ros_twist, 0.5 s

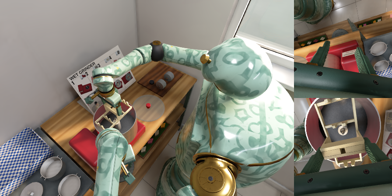R 488 -3 290, -1 0 -100, 95 -31 -1, 86. L 325 241 311, 0 1 -100, 75 66 1, 58. Base. Camera 165 385 968, 21 -58 -78, -94 -34 0

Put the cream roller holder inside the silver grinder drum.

right_twist: {linear: {x: -0.002, y: 0.001, z: -0.100}, angular: {x: 0.00, y: 0.00, z: 0.00}}
right_gripper: {position: 0.076}
left_twist: {linear: {x: 0.000, y: 0.000, z: 0.000}, angular: {x: 0.00, y: 0.00, z: 0.00}}
left_gripper: {position: 0.058}
cmd_vel: {linear: {x: 0.000, y: 0.000}, angular: {z: 0.000}}
